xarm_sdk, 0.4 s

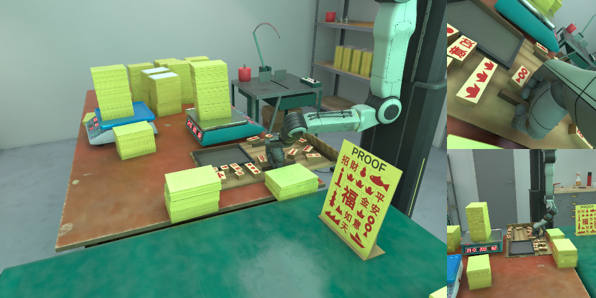R 341 -225 797, -1 0 -100, -33 -95 0, 5, tips 23 39 129, 24 73 131, 8 52 90, -13 48 80. Base. Camera 1111 614 1439, -48 -76 -44, -83 55 -4
arm.set_servo_cartesian([340.9, -224.6, 796.7, -179.9, 0.4, -19.0])
arm.set_gripper_position(36)
arm.move_thumb(22.6, 38.7, 129.0)
arm.move_index(23.7, 73.4, 131.0)
arm.move_middle(8.2, 52.0, 89.5)
arm.move_ring(-13.4, 48.3, 79.7)
base.move(0.0, 0.0, 0.0)

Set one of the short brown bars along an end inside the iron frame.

arm.set_servo_cartesian([340.8, -224.6, 795.6, -179.9, 0.3, -19.0])
arm.set_gripper_position(0)
arm.move_thumb(22.6, 42.7, 129.0)
arm.move_index(24.7, 67.8, 131.0)
arm.move_middle(8.2, 52.1, 89.7)
arm.move_ring(-13.5, 48.3, 79.8)
base.move(-0.1, 0.0, 0.0)
